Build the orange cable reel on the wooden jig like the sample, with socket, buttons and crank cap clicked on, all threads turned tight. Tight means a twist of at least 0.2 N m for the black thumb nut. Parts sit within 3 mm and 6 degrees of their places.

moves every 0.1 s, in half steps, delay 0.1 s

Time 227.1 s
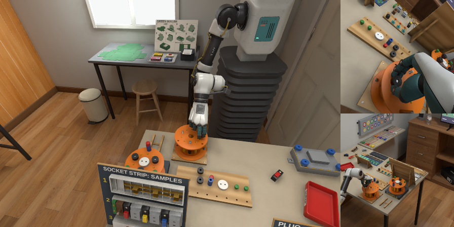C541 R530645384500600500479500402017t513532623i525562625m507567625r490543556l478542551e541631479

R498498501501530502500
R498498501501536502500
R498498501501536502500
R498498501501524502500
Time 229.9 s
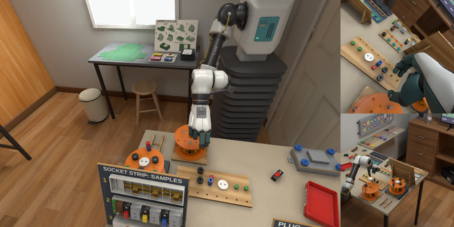C541 R526631357499600501499501400039t515520624i524574625m507574625r490540566l479539560e540621449

R492562443497464500500
R494576446500462500500
R495576451500462500500
R497570457497466500500
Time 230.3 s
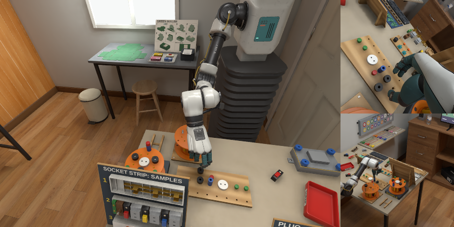C541 R524645345500600501527501404039t515520624i524574625m507574625r490540566l479539560e540615440

R498562464497472500500
R501556474498480501500
R501548484498490501500
R501534492
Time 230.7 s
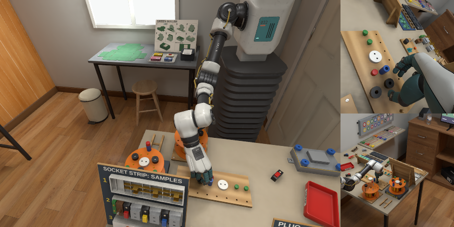C541 R523658339500600500541500409039t515520624i524574625m507574625r490540566l479539560e542610433

hold
hold
R502496503
hold
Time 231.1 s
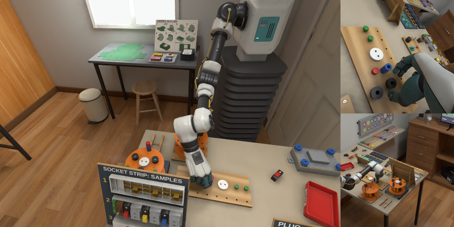C541 R523660338500600500541500409039t515520624i524574625m507574625r490540566l479539560e542609432

hold
hold
hold
R502494503
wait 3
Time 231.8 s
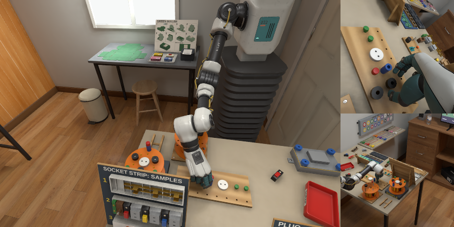C541 R523660338500600500541500409039t515520624i524574625m507574625r490540566l479539560e542609433

R502508503t500511500i500489500m500489500
R502516503
R502516503t500501500i499498500m500499499
R501510502t501504499i499499500m499498499r500500499l500500499
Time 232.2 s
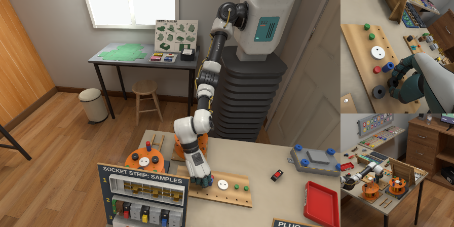C541 R523663338500600500541500409023t515528624i524566625m507565625r490540566l479539560e542609432

R502508503t501510497i499497499m499496498r500500497l500500497
R503500500t502514496i499493498m499492498l501500497
Rt501511497m500494498r500500497
Rr500500497l501501497
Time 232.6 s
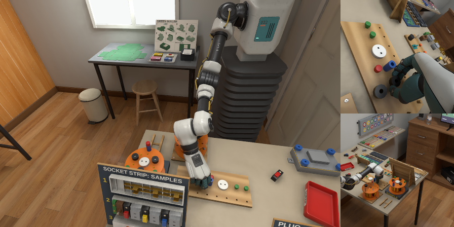C541 R523664338500600500541500409020t515530623i523565625m506564624r490540563l479539557e542609432

Rr500500497
Rr500500497l500500498
Rr500500497l500500498
hold
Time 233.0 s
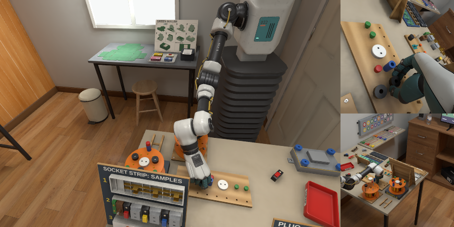C541 R523664338500600500541500409020t515530623i523565625m506564624r490540559l479540554e542609432

hold
Rt500511497r500501498l500501498
hold
hold
R501478504i500496499r499502499l500501499
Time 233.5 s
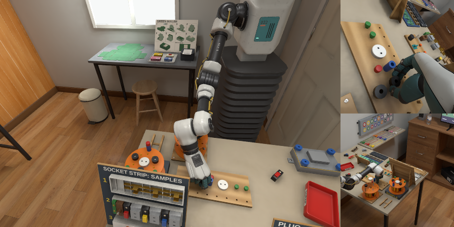C541 R523664338500600500541500409020t515530623i523565625m506564624r491541557l479541551e542609432

R499458508
R498440517500494500500
R496436528500486500500
R492428536500474500500
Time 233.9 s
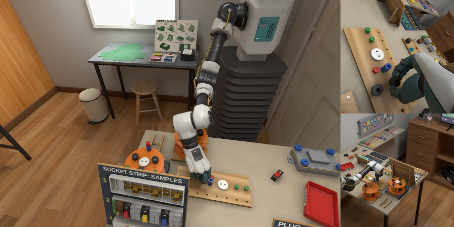C541 R522654341500600500546500411020t515530623i524565625m506564624r490542556l478542551e539611436

R490428540500466500500
R488422544500462500500
R487418550502460499500
R487416555502460499500
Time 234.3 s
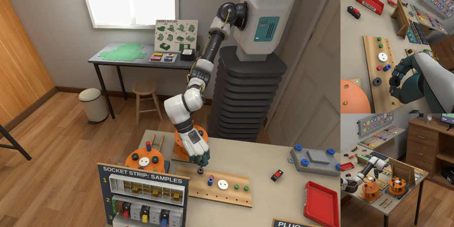C541 R520639351499600500567500426020t515530623i524565625m506564624r490542556l478542551e530608439

R488422557500460500500
R486438558500460500500
R486454561502460499500
R482476566502462499500
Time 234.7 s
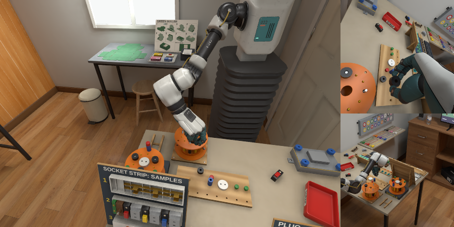C541 R516626363499600499586501449020t515530623i524565625m506564624r490542556l478542551e520603443

R482498572502462499500
R480520576500462497500
R481534575500462497500
R485540566502464499500
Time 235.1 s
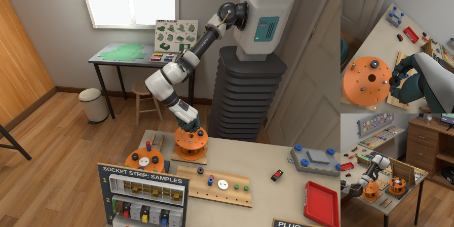C541 R511629378500600499597500475020t515530623i524565625m506564624r490542556l478542551e511602453

R488538554500468500500
R492538539500480500500
R495534526
R499520516
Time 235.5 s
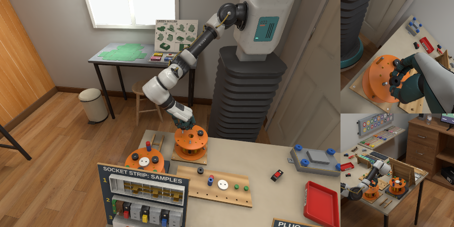C541 R509638387500600499600500490020t515530623i524565625m506564624r490542556l478542551e509603459

hold
hold
hold
R503498500
R501502502
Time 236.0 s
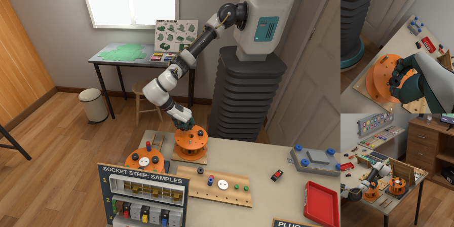C541 R509639387500600500599500490020t515530623i524565625m506564624r490542556l478542551e509604460

R501504502
R502504503
R504504502
R503504500
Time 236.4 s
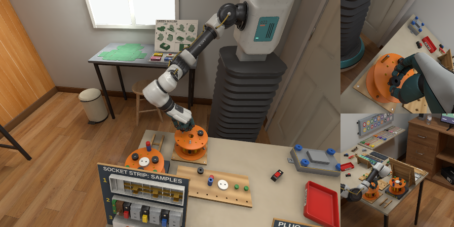C541 R509641387500600500599500490020t515530623i524565625m506564624r490542556l478542551e509604460

R501506502
R501506502
R501506502
R503506500
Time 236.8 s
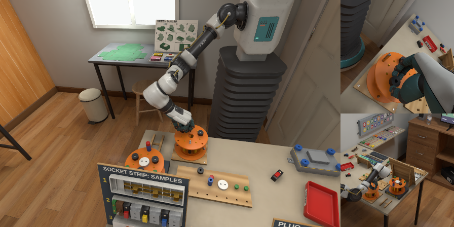C541 R509643387500600500599500490020t515530623i524565625m506564624r490542556l478542551e510605460

hold
Ri499494499m500494498r500501500
hold
hold
R501498502501544502500
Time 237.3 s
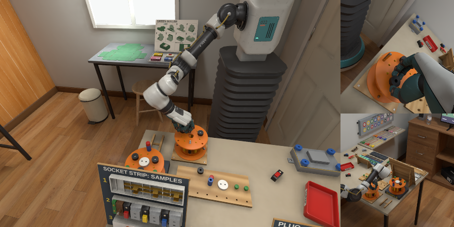C541 R509643387500600500599500490019t515530623i524565625m506564624r490543556l478542551e510605460

R501498502501588502500
R501498504500602500500
R501498504500596500500
R502498503500590500500
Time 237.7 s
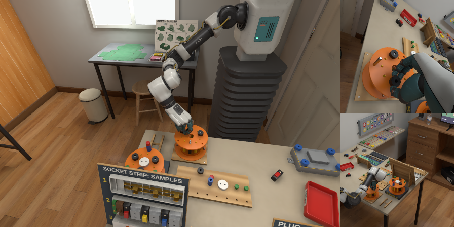C541 R509643387500600501572501431019t514531623i524565625m506565625r490543556l478542551e500599480

R503498500498586501500t503510498m500493498
R503498500498582501500
R503498500500584500500
R504498499500586500500
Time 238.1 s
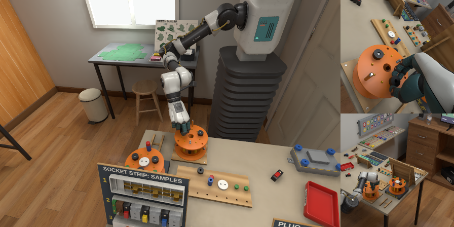C541 R509643388500600501519501402020t515530624i524565625m507565625r490543556l478542551e499599491

R504498499498590501500
R504498499500596503500
R504498499501602502500
R503498498501608502500
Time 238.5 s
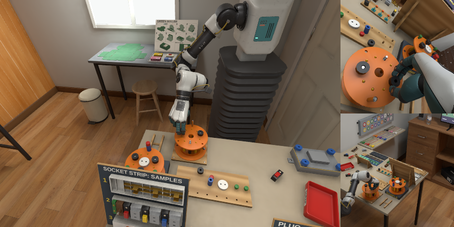C541 R509643388501600500451500413020t515530624i524565625m507564625r490543556l478542551e522621485

R503498498501610502500
R503498498503610500500t501512497
R503498498503610500500
R503498498501608502500
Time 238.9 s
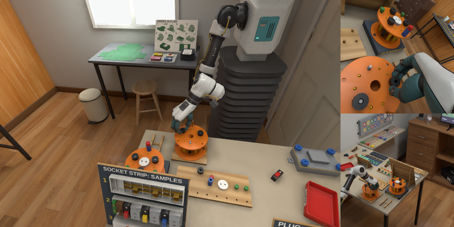C541 R509643387501600499403501474020t515529624i524564625m507564625r490543556l478542551e548630465

R503498498501594502500
R502498499501552502500
hold
Rt504513497i499496499
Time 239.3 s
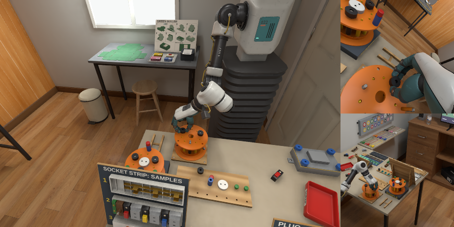C541 R509643387500600499402500518020t514530624i524564625m507564625r490543556l478542551e553627454

hold
R502498499502498499500t502508498i499498499m500496499
R502496499502494499500t500501500i500499500m500499500
R502496499500476500500t499498500i500501500m500502500
